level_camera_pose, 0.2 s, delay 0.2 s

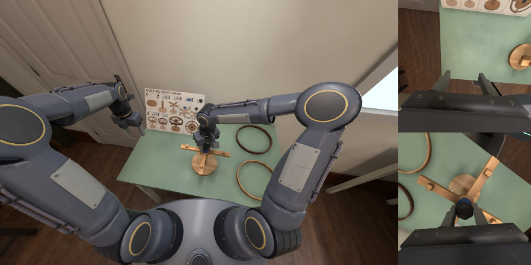R 32 569 354, 0 100 0, -90 0 -43, 39. L -306 502 397, 0 100 0, 98 0 -18, 67. Base. Camera 763, 0 79 62, 100 0 0
R508642339500600500410500457039 L424625349500600500598500482067 B500500500

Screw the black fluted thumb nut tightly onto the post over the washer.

R508643338500600500414500552029 L424625349500600500598499482067
